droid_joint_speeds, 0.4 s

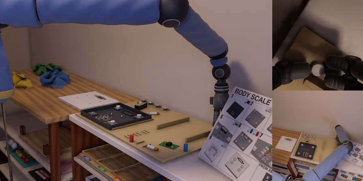R joints 94 37 -123 63 -64 10 -91, 939 -489 26, 4 -10 -99, -86 -51 2, 21, tips 0 -22 158, 15 21 160, -15 21 160. Torso joints 805. Base. Camera -240 -1405 588, 59 77 -26, 80 -61 2

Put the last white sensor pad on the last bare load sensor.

[-0.02, 0.00, 0.00, -0.01, 0.01, 0.00, 0.00, 0.94, 0.000, 0.012, 0.000, 0.000, -0.019, 0.000, 0.000, -0.019, 0.000, 0.000, 0.000, 0.000, 0.000]
